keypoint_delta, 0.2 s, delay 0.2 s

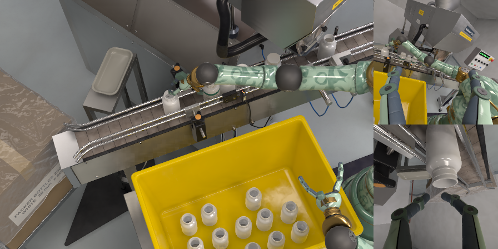R -163 1519 984, -68 70 21, -29 0 -96, 14, tips 0 -13 96, 0 12 97. L 222 1243 549, -13 7 99, 91 -40 15, 83, tips 0 50 96, 0 -49 97. Camera 2540, -7 87 49, 100 8 0

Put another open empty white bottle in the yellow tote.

R497508503499500496502500504t500501500i500500501 L500500500500500500500500500
